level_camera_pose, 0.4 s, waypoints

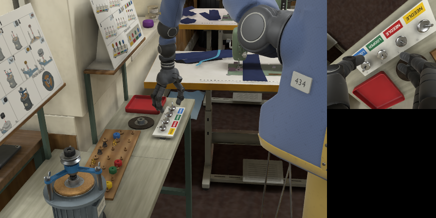R -8 854 1793, 0 100 1, -80 1 -60, 81, tips 0 -52 177, 15 52 178, -15 52 178. Base. Camera 936, -2 44 90, 100 4 0
R498713698500600501420501440081t500500500i500500500m500500500 B500500500

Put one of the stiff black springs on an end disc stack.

R498713698500600501420501440152t500460499i500539500m500538501
